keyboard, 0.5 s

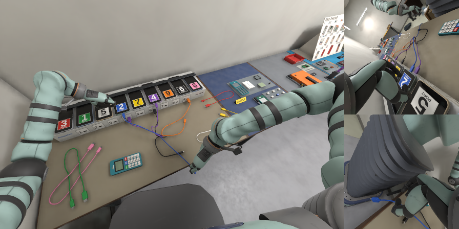R 109 521 122, -8 99 8, -70 0 -71, 12, tips 14 22 90, 14 57 91, 5 36 62. L -284 453 355, 6 99 15, -99 9 -14, 14, tips 14 -21 90, 14 -58 91, 5 -36 62. Base. Head -9 46. Camera 1329, 2 82 58, 100 -2 0

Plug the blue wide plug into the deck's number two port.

R> d5 f21 s6 i3 e5 j3 z3 thumb 0 -2 0 index -1 2 0
